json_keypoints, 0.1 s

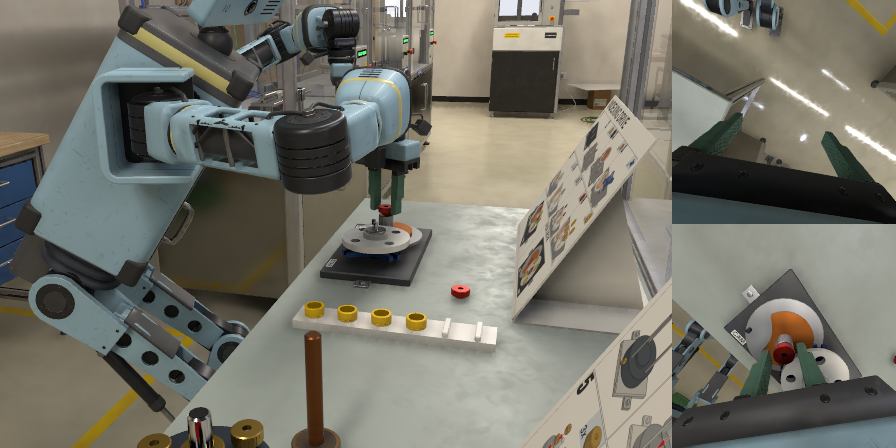R 456 -206 81, -1 0 -100, 72 -70 -1, 35. L 406 261 176, 0 1 -100, 0 100 1, 110. Base. Camera 310 -1318 422, 5 95 -32, 100 -5 -1
{"right": {"points": [457.3, -206.2, 200.8, 436.4, -186.4, 81.1, 476.2, -224.9, 80.6]}, "left": {"points": [406.5, 259.6, 295.9, 406.3, 325.6, 176.5, 406.4, 195.6, 175.4]}, "base": [0.0, 0.0, 0.000]}

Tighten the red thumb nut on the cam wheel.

{"right": {"points": [457.3, -205.8, 200.9, 429.5, -198.5, 81.1, 482.9, -213.3, 80.7]}, "left": {"points": [406.5, 259.6, 296.0, 406.3, 325.6, 176.5, 406.5, 195.6, 175.4]}}
